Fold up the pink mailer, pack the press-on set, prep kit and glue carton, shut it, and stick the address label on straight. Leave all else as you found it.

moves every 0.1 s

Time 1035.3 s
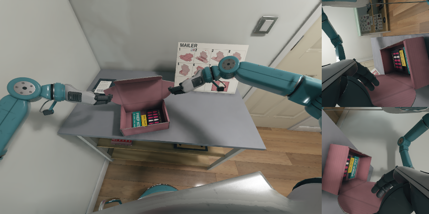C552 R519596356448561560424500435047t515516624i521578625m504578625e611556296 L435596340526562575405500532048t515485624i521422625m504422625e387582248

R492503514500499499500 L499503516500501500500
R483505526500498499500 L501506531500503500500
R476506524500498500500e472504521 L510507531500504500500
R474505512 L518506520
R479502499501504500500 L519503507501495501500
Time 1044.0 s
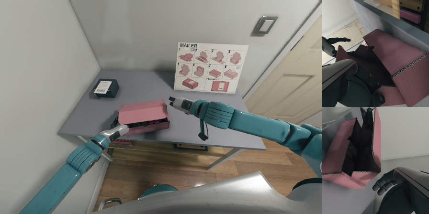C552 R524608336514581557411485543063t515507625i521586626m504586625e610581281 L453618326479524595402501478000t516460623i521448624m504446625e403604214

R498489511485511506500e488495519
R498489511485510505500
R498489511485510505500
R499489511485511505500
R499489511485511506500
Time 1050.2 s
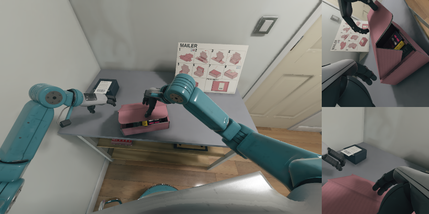C552 R484603328453586481482512598064t516507624i521586626m504586625e569597290 L432612339484594529412500452089t515505625i521401625m504402625e397592249

L522499549485506493500i500495500
L530502546487507494500i500496500m500496500
L537505539490508495500
L543510530495509498500
L547514522499510500500
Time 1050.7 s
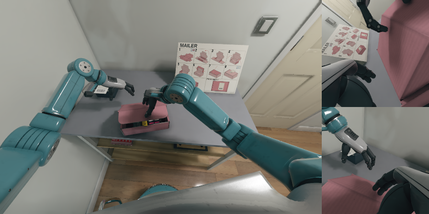C552 R484603328453586481482512598064t516507624i521586626m504586625e569597290 L451615358495599512406500467096t515510624i521396625m504396625e415579277

Rt499501501 L546519516500510500500
L540523513501509500500
L525530508501505500500
L510534502
Rt498500500 L502525500
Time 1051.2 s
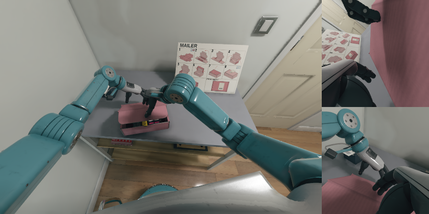C552 R484602328453586481482512598063t515508625i521586626m504586625e569597290 L465629362497599513403500476096t515510624i521396625m504396625e431575285

L500510500
hold
Rt499500499
hold
L500501498500501500500
L501503494
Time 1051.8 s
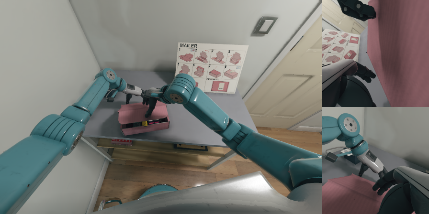C552 R484603328453586481482512598063t514507624i521586626m504586625e569597290 L465630362497599513403500477096t515510624i521396625m504396625e432576284

R500502500503500501500 L501503492
R500505499510500502500t501500500 L500502495
R501507498515500503500
R501509497516500503500
R500510498517500503500
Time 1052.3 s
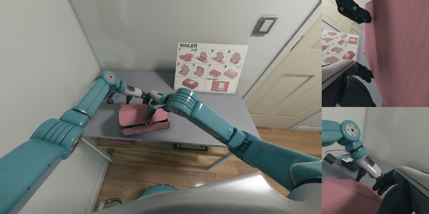C552 R484605328449586499482491598064t516506624i521586626m504586625e574601284 L465631360497599514403500477096t515510624i521396625m504396625e430578282

R500511498517500503500t499501500e516508481 Li501500500
R499513500517500503500
R499516503517500503500
R499519506514500503500
R498520511509500502500t499504501
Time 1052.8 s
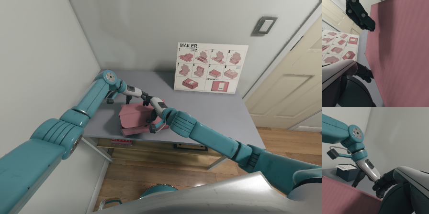C552 R484612330445580521483464592067t516504624i521586626m504586625e580605274 L465631360497599514403500477096t515510624i521396625m504396625e430578283

R498517513505500501500
Rt499506501 Lt501501500
Rt499507500
hold
hold
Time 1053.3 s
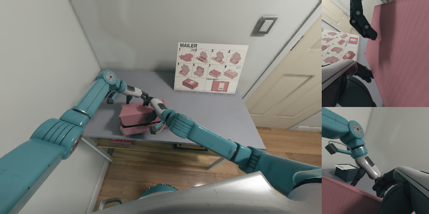C552 R483615333444580523483462591065t516506624i521586626m504586625e580605273 L465631360497599513403500477096t515511623i521396625m504396625e430578283

R500506502500501500500t498506500 Lt501499500i501500499
R500511501499501500500t498506500
R500511500497501499500t498506500 Li501500500
R501509500496500499500 Li501501501
R501508500495500499500m500499500 Li501503501
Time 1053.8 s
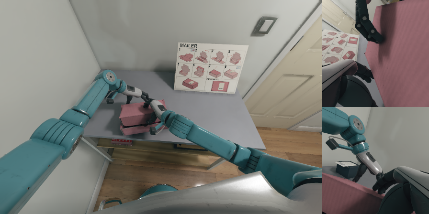C552 R483618332445581521483465592065t515508624i521586626m504588625e580606272 L465631360497599513403500477096t515511623i521397625m504396625e430578283

R501508500495501499500 Lt502498501i501505501
R501507501496501499500m500499500 Li501505501
R501506500496500499500t500506500i500499500m499497501 Li501505502
R501504497494500498500t500503501i500501500m499498501 Li501507502
R500504494492500498500t500498500i500504499m499499500
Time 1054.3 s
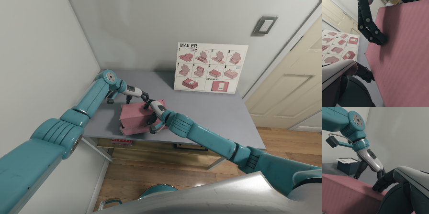C552 R483619331446583516483471594068t515507625i521586626m506594625e580606273 L466631360497599514403500477094t516509624i521404627m504396625e430578283

R500508493493500498500t500495500i500506500m499499500
R501513492t501494500 Lt501501500i501502500
R501517492m498494501 Lt500501500i501501500
R500517495t500498500m497492501 Li501500500
R500515497m498491501 L500500500
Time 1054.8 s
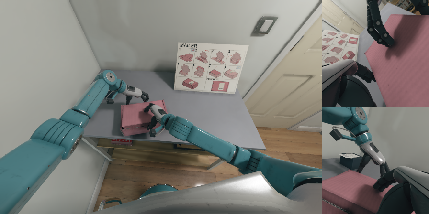C552 R484624328447584513483475595078t515501625i521592626m504596625e580606271 L466631360497599513403500477094t516510624i522407627m504396625e430578282

R501514498m498491501 Lt499500500i500497500
R501509499m499492500e502500500 Li499492499
Rm499493500e502499502 Li499491498
Rm499492500
Li500497499
hold
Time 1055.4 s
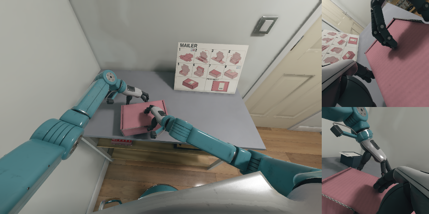C552 R484626328446583513482474595076t515501625i521592626m504593625e581606270 L466631360497599513403500477096t515510624i521397625m504396625e430578282

R501495499t500503500i500497500m500493500 L500490500
R501478500499498499500m500495500 L500472500
R503470504500494498500t500503500i500497500m500495500 L496463500502498498500t500493501i500507501m500505500
R506479508502488495500t500503500i500497500m500495500 L490469500504493495500t500487501i500513501m500511500
R508490511503484493500t500503500i500497500m500495500 L484482499506490492500t500487500i500512500m500512500
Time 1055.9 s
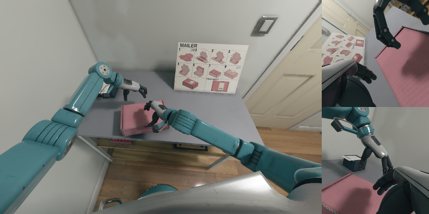C552 R485618329449586509473475593067t515505625i521588626m504585626e583602277 L464618360499599516404504473085t515503625i521404626m504401625e425579281

R508494511503483493500t500503500i500497500m500495500 L481493499508488491500t500490500i500509500m500512500
R509496511503483494500t500503500i500497500m500495500 L480499498509487490500t500490500i500510500m500512500
R509496511503483494500t500503500i500496500m500495500 L480501498509486489500t500488500i500511500m500512500
R509496511503483493500t500503500m500495500 L480501499509486489500t500489500i500510500m500512500
R509496511503483493500t500503500i500496500m500495500e512470522 L480502499509486490500t500491500i500511500m500512500
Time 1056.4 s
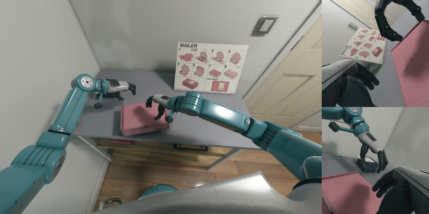C552 R490615334459591500443474578056t515509625i521583626m504577626e592589290 L454616360511594533416526453050t515485625i521421626m504421626e416591267

R509497511503483494500t500504500i500496500m500495500e510471520 L479502499509486490500t500491500i500513500m500512500
R509496510504484494500t500504500i500496500m500494500 L480502499509486490500t500491500i500507500m500506500
R509496510504483493500t500504500i500495500m500494500 L480502499509487490500t500495500i500506500m500506500
R509496510503483493500t500505500i500495500m500494500 L481501499509487490500t500495500
R508496511503483493500i500494500m500494500 L480502499509486490500t500497499i500504499m500502499
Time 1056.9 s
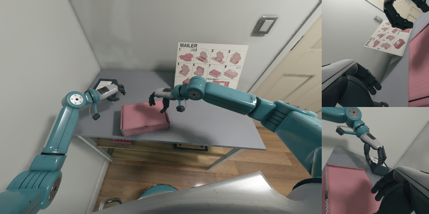C552 R495614340471596495419478555043t515515625i521576626m504568626e595575299 L444617360517584551436549441026t515475625i521434626m504433626e414600254

R508497510503483493500t500505500i500494500m500494500 L481502499509486490500t501488497i500508497m500504498
R509497510503483493500t500505500i500494500m500494500 L481502499509486489500t500498500i500500499m500501500
R510496511504483494500t500506500i500494500m500494500 L481502499509486489500i500497501
R511495512505483494500t500506500i500493500m500494500 L481502499509486490500t499504501m500499501
R512495514505483494500t500506500i500493500m500494500 L481501499509486490500e515510485
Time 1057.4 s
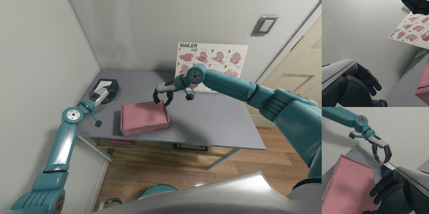C552 R501612345484599495405486526025t515522625i521567626m504559626e592569304 L433617360517571568463569437021t515471624i521435625m504435625e419607243

R515494517505483495500t500506500i501493500m500494500 L481501499510487490500e511508487
R519493520506482496500t500506500i501493500m500494500 L479502499510486491500e503505488
R516493517505486498500t500507499i500493499m500495499 L475502499510486492500e505504491
R508496508t500506499i500493499 L471503500510486493500e519506496
R502500502t500506500i500494500 L466503501511485494500e537506507
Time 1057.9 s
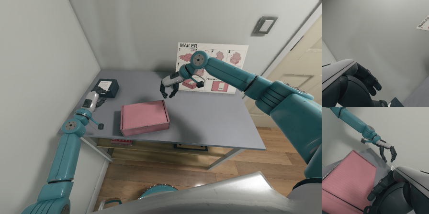C552 R508609353490600500401490501006t515532624i521555625m504551625e589566307 L420617360508555583491583445022t515472624i521434626m504435625e425610238

Ri500495500 L462506503512485496500e542501518
Rt500504500 L467514510510488499500e529493529
Rt500506500 L481526521506493500500e510486538
Rt500506500 L493529526503496500500e497483539
Rt500505500 L498518517e495488524
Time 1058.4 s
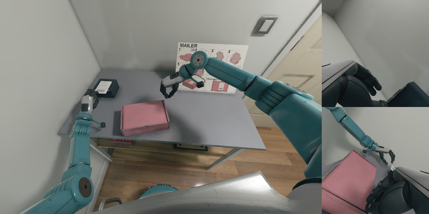C552 R508609354490600500400490501000t515539625i521551625m504551625e588566307 L407626368495542591503591458022t515472624i521434626m504435625e435606253

Rt500503499i500498499m500499500 Le497496507
Rt500508497i499494498m500497499
Rt501512496i499491497m500496499
Rt500503499i500497499m500499500
Ri500497499
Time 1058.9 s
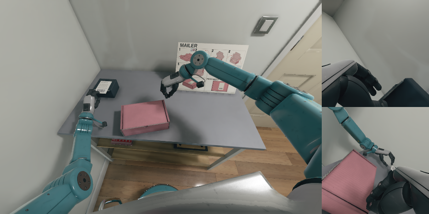C552 R508609354490600500400490501000t515541624i522550625m504549625e588566307 L406627369494542590503591458022t515472624i521434626m504435625e434605255

Rm500501500
Rt501504499
L501500504
L501500516
Rm500499500 L502500525
L502500524
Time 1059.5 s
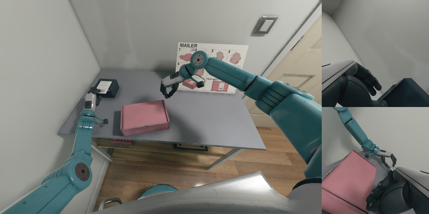C552 R508609354490600500400490501000t515541624i522551626m504550625e588566307 L407627375494542590503591458022t515472624i521434626m504435625e433600262

Rt500503499i499497499 L501500516
Ri499498499 L500499508
hold
hold
Ri500497499 L500501500t500495500i500505500m500504500
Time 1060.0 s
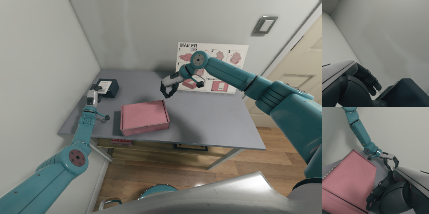C552 R508609354490600500400490501000t515541624i521551625m504549625e588566307 L407627379494542590503591458022t515472624i521434626m504435625e430595268

Lt500494500i500506500m500505500
Li500506500m500505500
Lt500495500i500506500m500505500
Lt500496500i500506500m500505500
Lt500496500i500507500m500505500
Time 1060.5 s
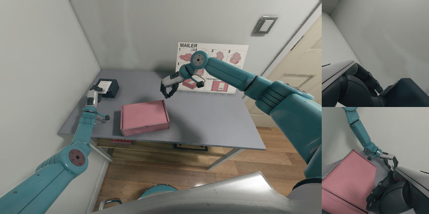C552 R508609354490600500400490501000t515541624i521551626m504549625e588566307 L407627379494542590503591458008t515465624i521442626m504442626e430595268

Lt500496500i500507500m500506500
Lt500496500m500506500
Lt500495500i500502499m500501500
Lt500495498i500506498m500502498
Lt501490496i499509497m500504497
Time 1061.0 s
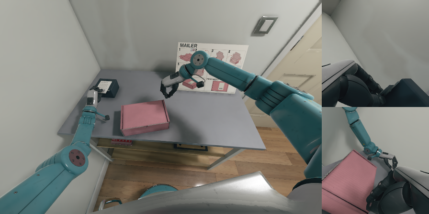C552 R508609354490600500400490501000t515541624i521551626m504549625e588566307 L407627379494542591503591458000t515461625i521448626m504446626e430595268

Lt501487495i499512496m501506497
L500500499
L500494499m500504498
L501488499t501487495
L501482499
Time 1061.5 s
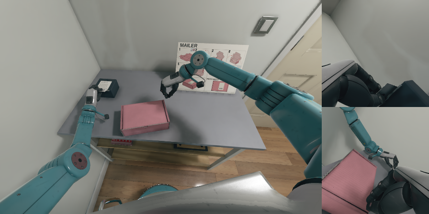C552 R509609353490600500400490501000t515541624i521551626m504549625e588566307 L407624379494543590503591458000t515460624i522450626m504448625e432597266

L500478499e502510486
L500473499
L500470500
L500468500
L500471500
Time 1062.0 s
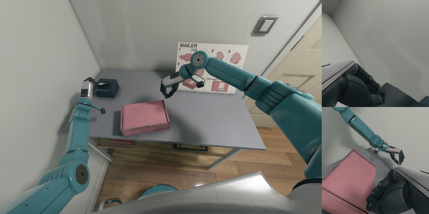C552 R508609354490600500400490501000t515541624i521551626m504549625e588566307 L407610379494543590503590457000t515460624i522450626m504448625e431602260

L501484500
L500495500
hold
hold
R501498501501499500500t501504499 L521488499500497500500
